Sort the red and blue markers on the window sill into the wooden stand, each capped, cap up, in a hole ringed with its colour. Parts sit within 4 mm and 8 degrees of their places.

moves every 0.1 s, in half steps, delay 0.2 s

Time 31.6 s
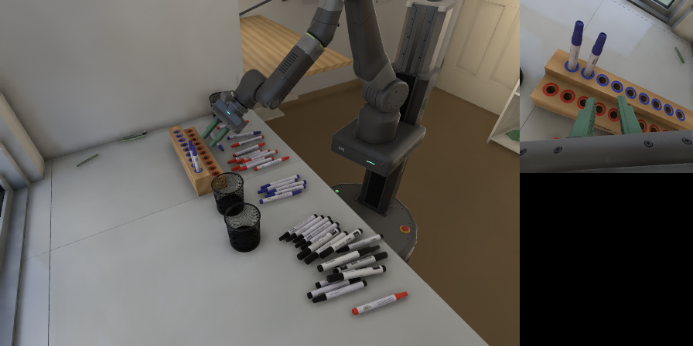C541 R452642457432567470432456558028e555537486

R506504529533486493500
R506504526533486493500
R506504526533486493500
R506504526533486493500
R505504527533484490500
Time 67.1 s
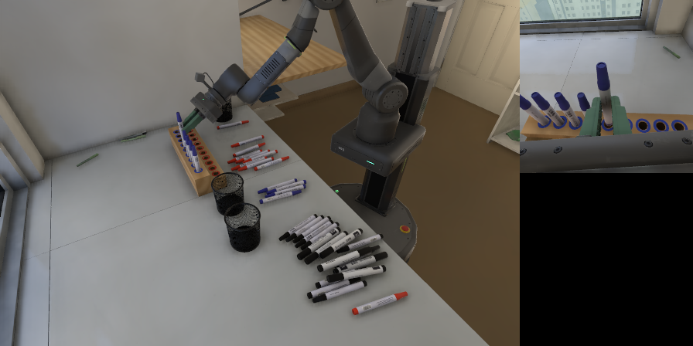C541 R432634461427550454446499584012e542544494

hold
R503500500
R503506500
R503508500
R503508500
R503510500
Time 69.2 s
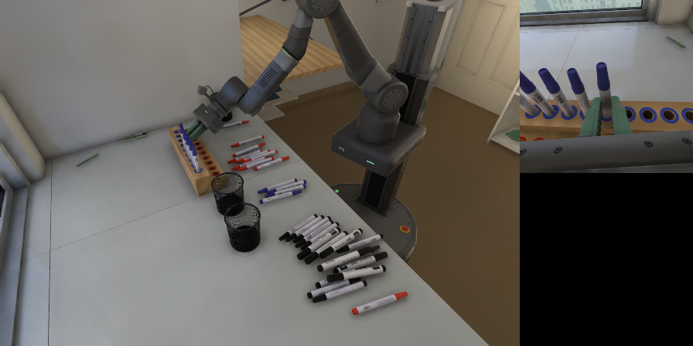C541 R432645461427550454446499584012e536548491

hold
hold
R503498500500500500510
R503498500500500500508
hold
hold
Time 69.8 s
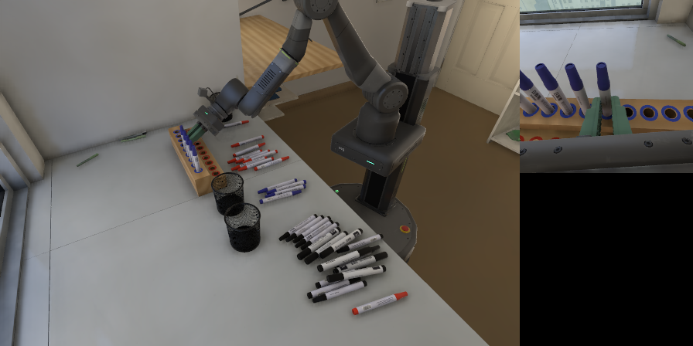C541 R432646461427550454446499584022e536549491

hold
hold
hold
hold
R514484507
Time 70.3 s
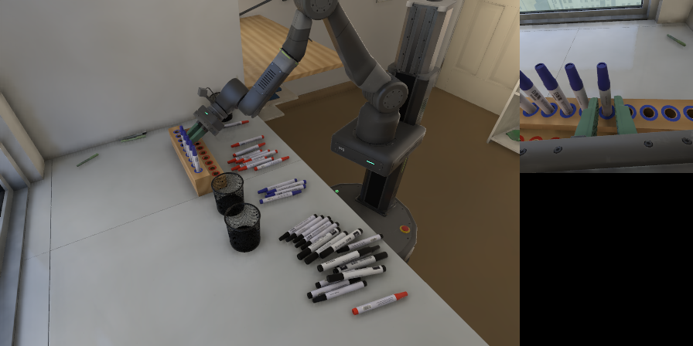C541 R432646461427550454446499584020e536549491

R527472511502500499500
R546470505506506495500
R559478492512510487500
R567486477516514481500
R566494473519514479500
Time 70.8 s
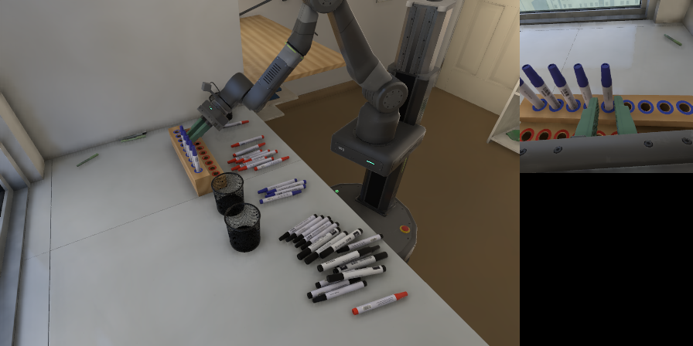C541 R439641462427554457448498586020e546541491

R555500475516510481500
R534498484511510488500
R530502485508508488500
R536504480510506487500
R547504476510506481500
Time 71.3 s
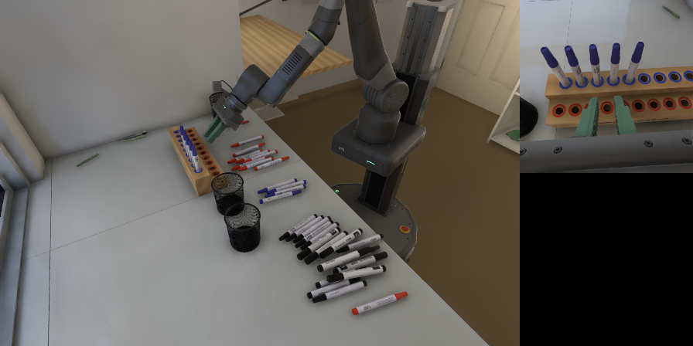C541 R453640456434571475458493591020e557536486

R558504469512508474500
R562506465515510471500
R560506465515510469500
R560508465514510467500
R561510467513508466500
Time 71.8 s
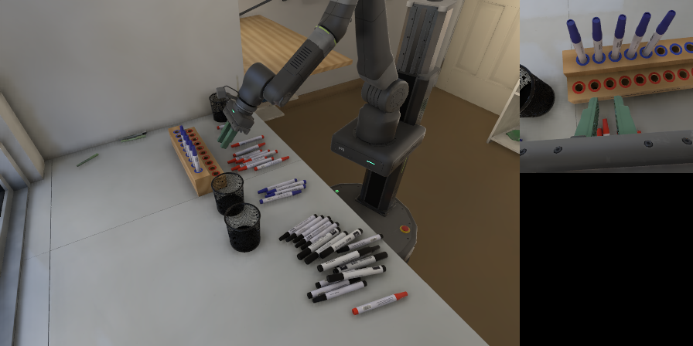C541 R468642448451587489464491593020e564534480

R558510469511508464500
R555510469510506465500
R552510469509506464500
R549510471509504464500
R548512473509502464500
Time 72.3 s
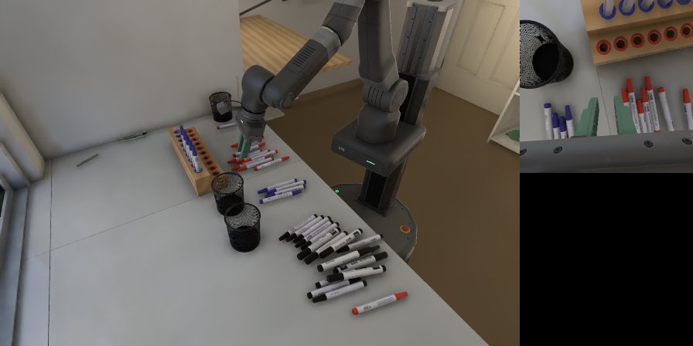C541 R484645438482598502468493594020e563537473

R547512476509502464500
R545514475509502464500
R545514475507500462500
R543516477507500462500
R542516478509498464500
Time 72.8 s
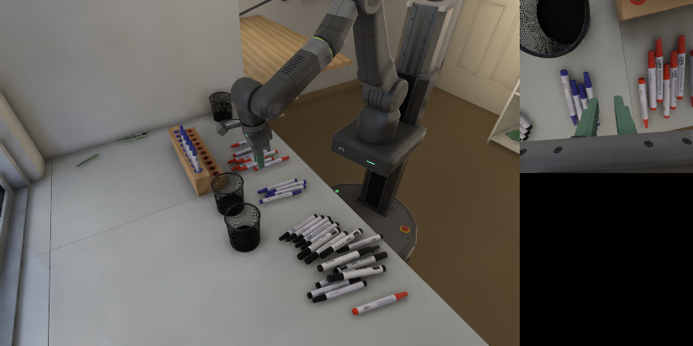C541 R496649431517598510467496594020e556544464

R539518480507498468500
R532518486505498472500
R523516491505498478500
R516516494504498486500
R512514498502498493500
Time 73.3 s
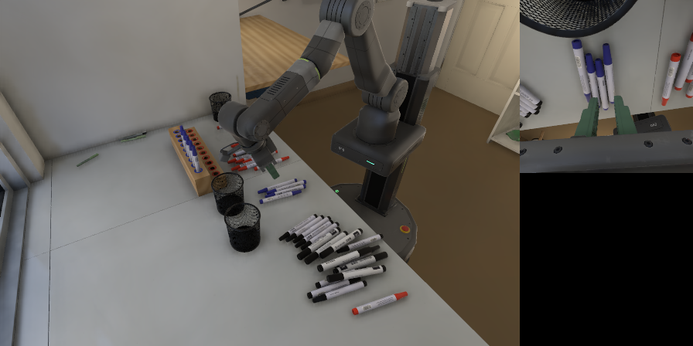C541 R505653426542589516465500594020e548554456

R507508502500500497500
hold
R501500502
hold
hold
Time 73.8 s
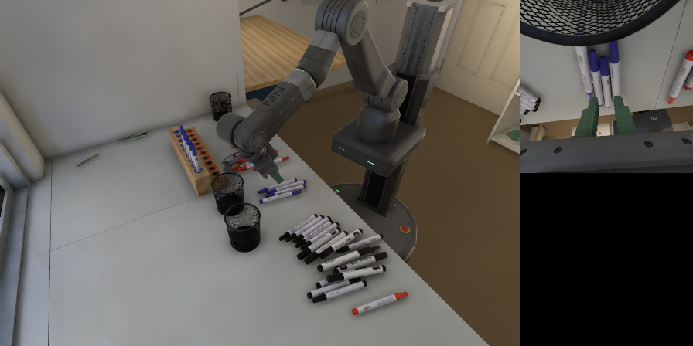C541 R507656425547587518464500593020e547555455

R525502511
R551506520
R573512527
R582520532
R580526532
R567532527
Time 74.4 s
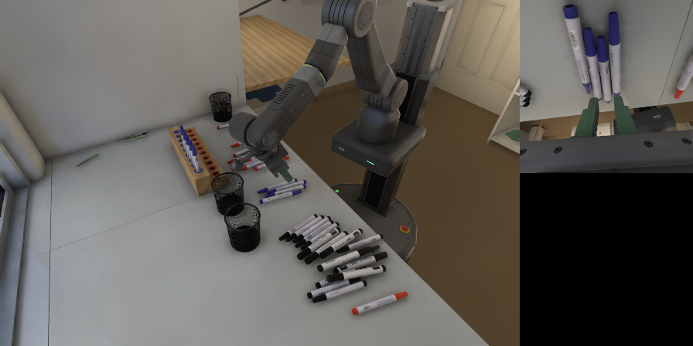C541 R519659430547587518464500593020e555548458

R544532518
R523528509
R511520504
R501512502
R490506498
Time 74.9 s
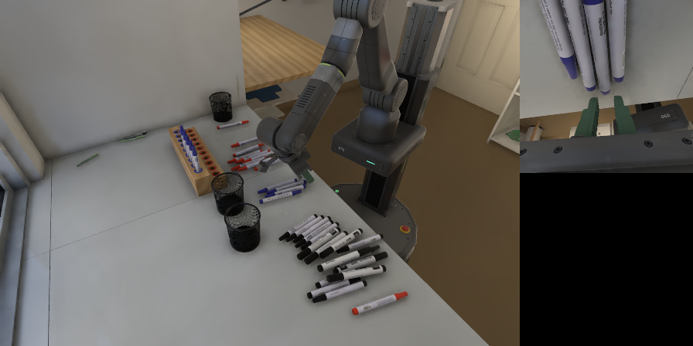C541 R532667435547587518464500593020e557547457

R482502494
R486498496
hold
hold
R503500500500500500490
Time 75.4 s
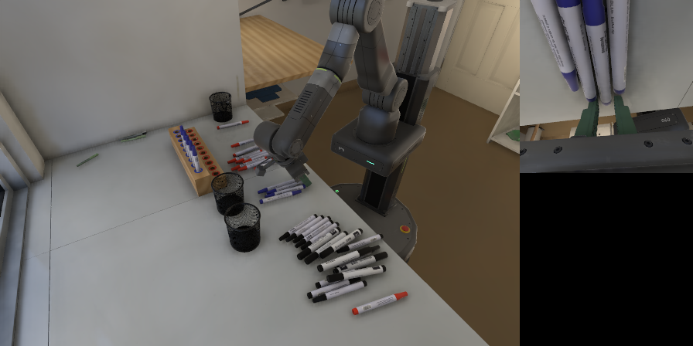C541 R529668434547587518464500593020e556549456

hold
hold
hold
hold
hold
R503498503
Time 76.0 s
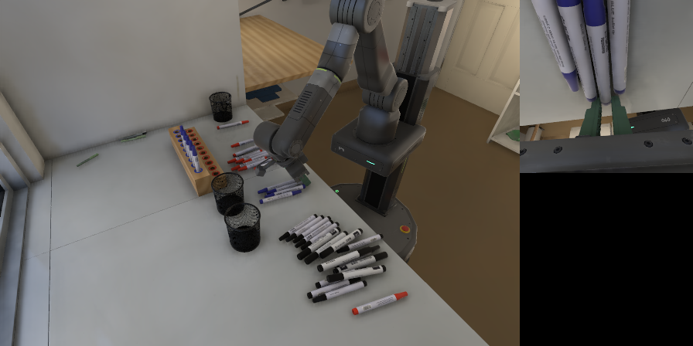C541 R529668434547587518464500593013e556549456

R518498509
R536498514
R554498520
R563498525
R556498523
R544498518
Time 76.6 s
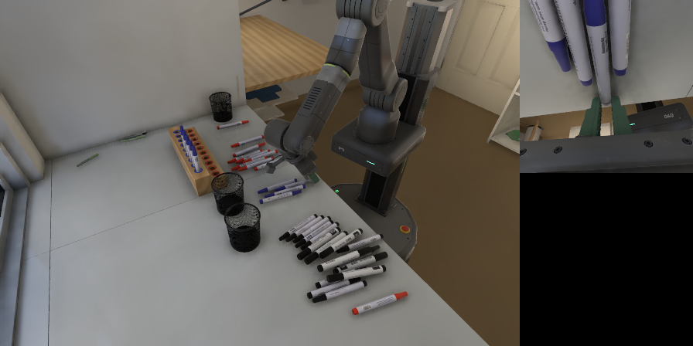C541 R542668439547587518464500593013e561544459

R527500511
R515500506500500500507
hold
hold
hold
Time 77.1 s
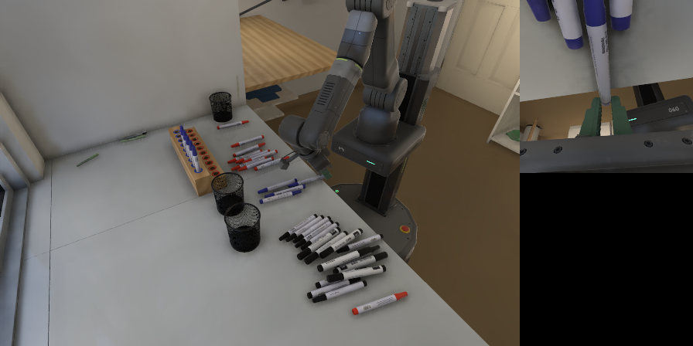C541 R547668441547587518464500593013e565542460

hold
hold
R497498500
R479498494
R459500485
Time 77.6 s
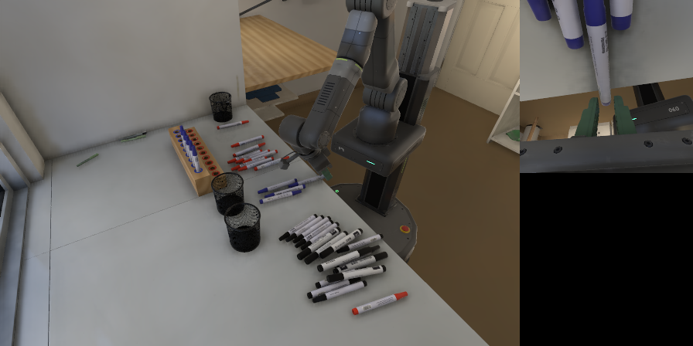C541 R546668440547587518464500593020e565542460

R439500478
R432498476
R452500483
R475500492
R490498498
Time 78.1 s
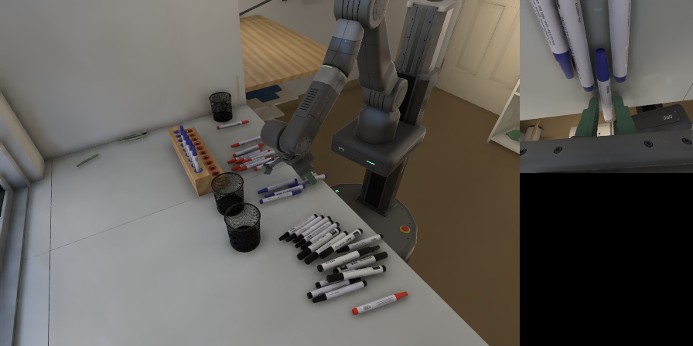C541 R531668435547586518464500593020e557548457

hold
hold
R503500500500500500480
hold
hold
R501498502
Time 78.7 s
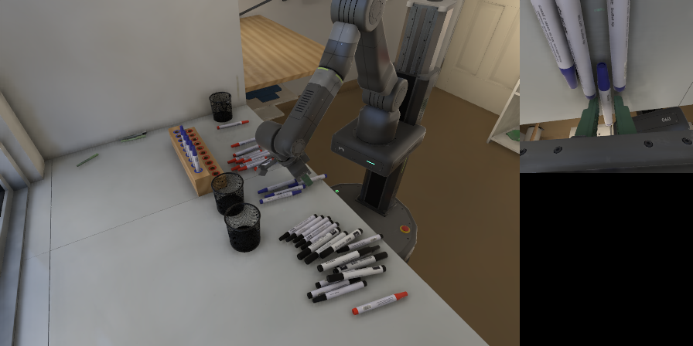C541 R530668434547587518464500593016e556548457

hold
hold
R501482502
R500464503500500503500
R490454506496500514500
R478452511492500522500
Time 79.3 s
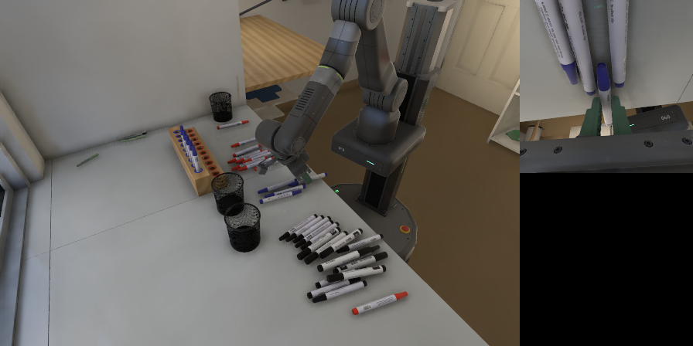C541 R530664435546587518464500593012e558546458

R466454513490500529500
R459462516492502533500
R455464518493502535500
R452466517493500535500
R450468519493500535500
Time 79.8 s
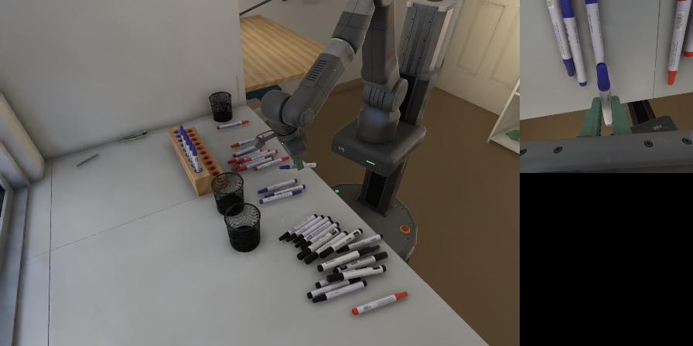C541 R521653438521597510465497594012e568536470

R449470520493500535500
R447470521493498535500
R444472521493498535500
R440472522491498536500
R438474523490498535500
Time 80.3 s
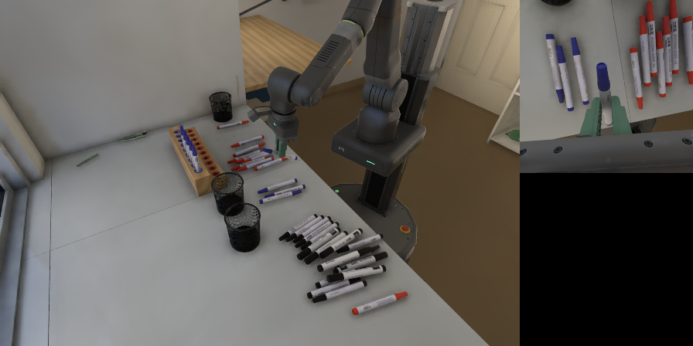C541 R504644444485599502466492594012e575530479

R437474525492498533500
R431474524490498535500
R425474526490496535500
R422476529490496535500
R417478531487494534500
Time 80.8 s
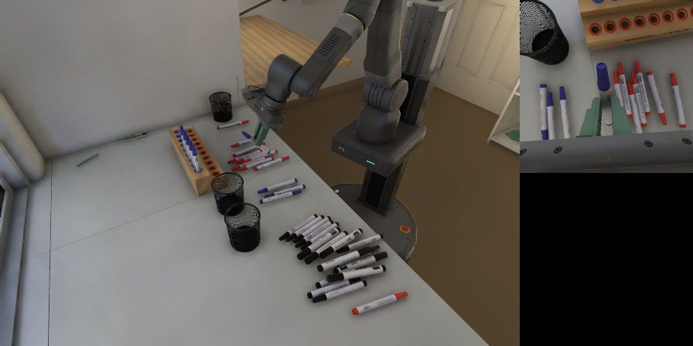C541 R486638450457590494466491594012e577528485

R412478532486492533500
R406480535486492530500
R403482535485490529500
R401482534484488527500
R401484534484488524500
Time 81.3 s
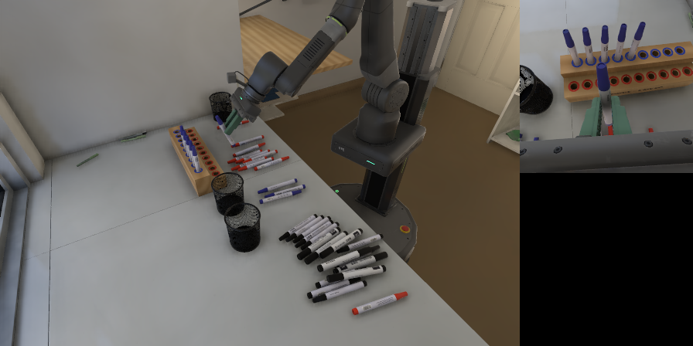C541 R459632459432570477461493592012e567531489

R402488533484486521500
R405492533484482519500
R417498529485484516500
R432504521488486513500
R454510510494490508500
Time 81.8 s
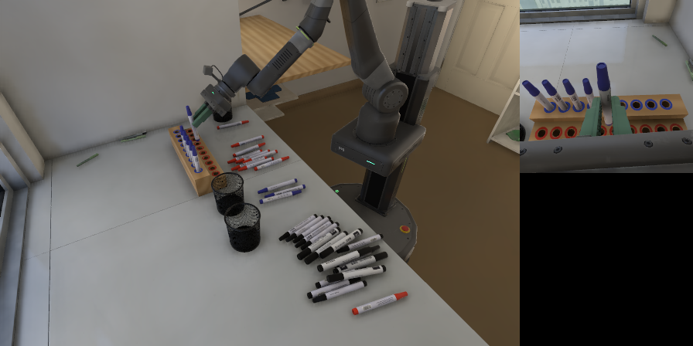C541 R436631467427554459450498587012e547540496

R474514504497496503500
R490512501498498501500
R498506501
hold
R503500500
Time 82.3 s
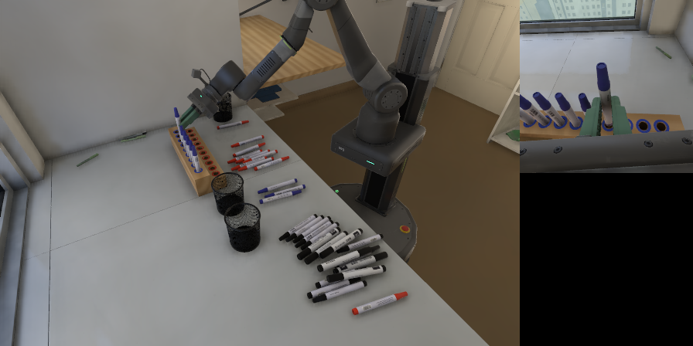C541 R428634468427550453445499584012e539545498

hold
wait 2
R504500499
R504502499
R504504499
R503506500
